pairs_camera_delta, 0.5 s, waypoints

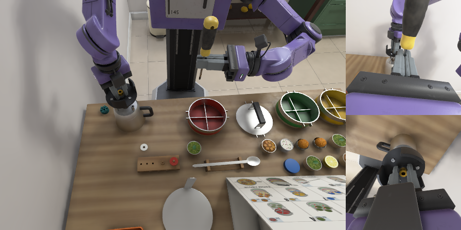R -174 -74 607, -1 50 87, -82 49 -29, 20. L 79 -151 520, -100 -5 2, 5 -87 50, 5. Base. Camera 674, 1 -50 -87

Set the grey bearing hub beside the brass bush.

R: position x=-1 y=-5 z=-14 rotation rx=+0.0 ry=+0.1 rz=+0.0 grip=-20 | L: position x=+0 y=+0 z=+0 grip=-5 | base forward=+0 left=+0 turn_left=+0.0
